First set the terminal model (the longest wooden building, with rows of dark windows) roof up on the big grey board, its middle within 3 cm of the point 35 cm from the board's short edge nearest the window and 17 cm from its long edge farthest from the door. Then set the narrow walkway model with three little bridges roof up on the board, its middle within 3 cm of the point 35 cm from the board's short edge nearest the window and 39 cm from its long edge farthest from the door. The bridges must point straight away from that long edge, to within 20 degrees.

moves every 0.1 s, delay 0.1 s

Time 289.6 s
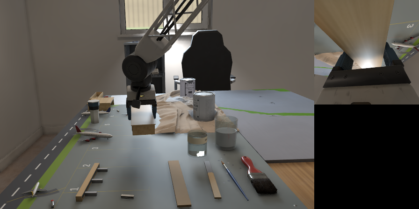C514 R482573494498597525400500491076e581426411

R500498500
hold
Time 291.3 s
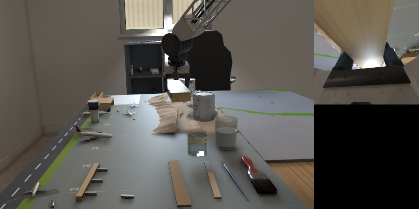C514 R519559544498597526400500492076e601423429

R533499545500501500500
R533499546
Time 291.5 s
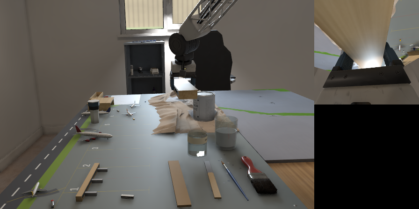C514 R526559553498597525400500493076e604425434

R534499546
R534498545501501500500
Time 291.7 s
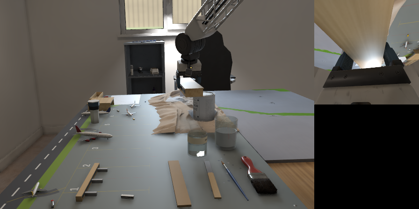C514 R534558563498597525400500493076e606427439

R534500545
R533499546
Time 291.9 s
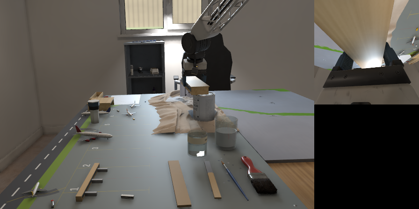C514 R541558573498597526400500494076e609429444

R534500545
R534499545501501500500
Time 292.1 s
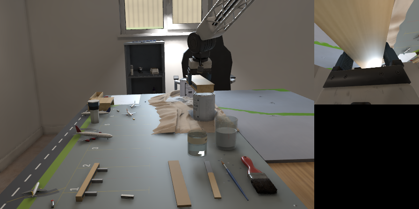C514 R546559580498597525400500494076e610431447

R533499545
R533499545500501500500
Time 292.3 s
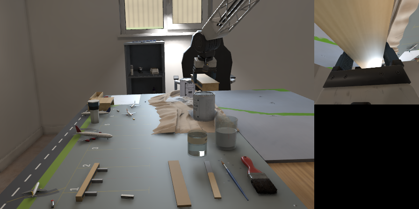C514 R554559590499597526400500495076e613433453

R534499546500501500500
R534499546
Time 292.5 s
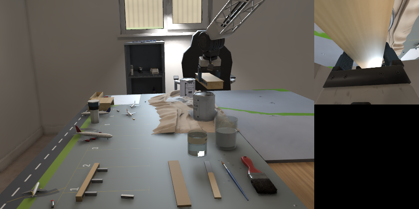C514 R562559602499597525400500495076e617439461

R534499545501501500500
R533499545
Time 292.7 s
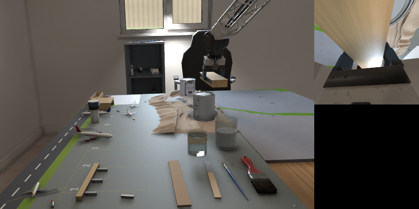C514 R568559609499597525400500496076e618441464

R533499546
R534500545500501500500
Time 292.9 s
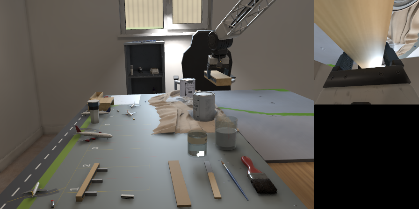C514 R577559621499597526400500496076e622447473

R534499545
R534499545
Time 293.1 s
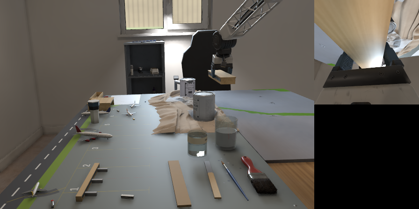C514 R582559629499597525400500497076e624450476

R534501546
R533502546501501500500
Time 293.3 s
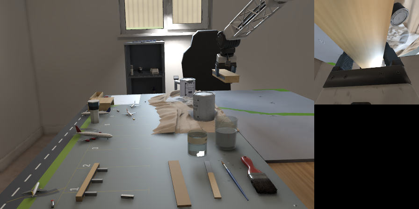C514 R591559641499597525400500497076e628459485

R533505545
R532508544
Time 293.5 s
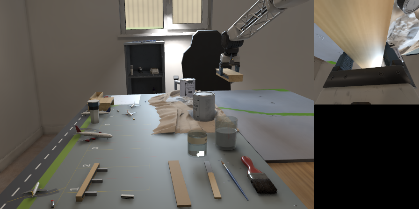C514 R597560648499597526400500498076e630462488

R533512544
R532517543
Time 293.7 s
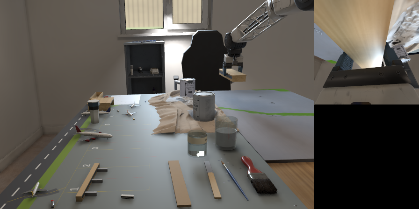C514 R604561657499597526400500498076e633471495

R531522541
R528527538
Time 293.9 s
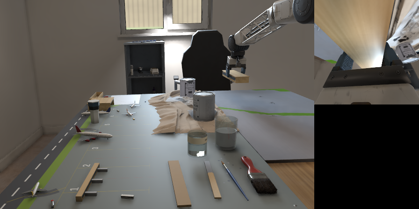C514 R611566666499597525400500498076e636481501

R524534534
R521541529
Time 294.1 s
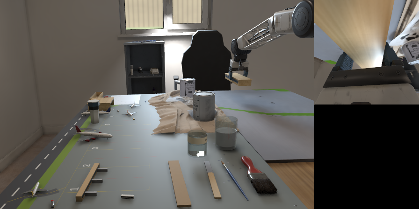C514 R617572674499597526400500498076e639493508

R515547521
R510551514
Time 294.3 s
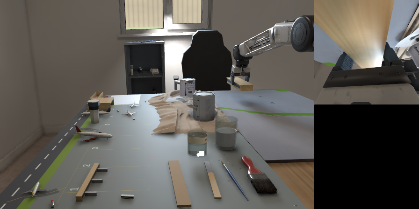C514 R621581680499597526400500498076e641506513

R505546508
R502536504
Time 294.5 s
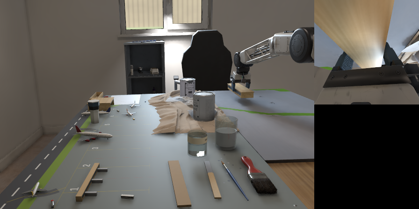C514 R623592683499597526400500498076e642516516

R500523501
R500516500
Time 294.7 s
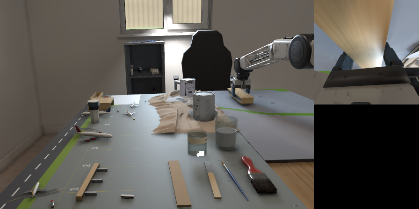C514 R623600683499597526400500498076e642523517

R500510499
hold
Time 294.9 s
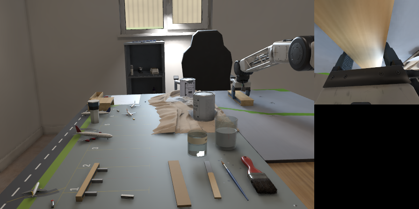C514 R623602683499597526400500498076e642523518

R500500500
hold
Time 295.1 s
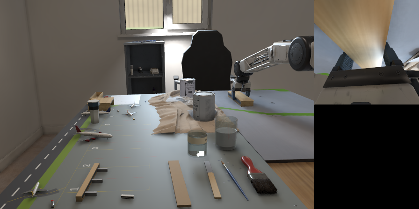C514 R623602683499597526400500498076e642524518

R500500500
R499501500500500500518
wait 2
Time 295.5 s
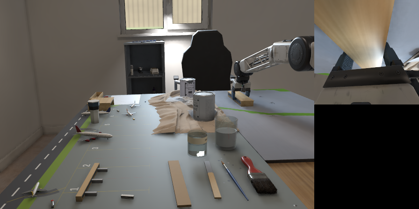C514 R623602683499596526400500498076e642524518

hold
hold
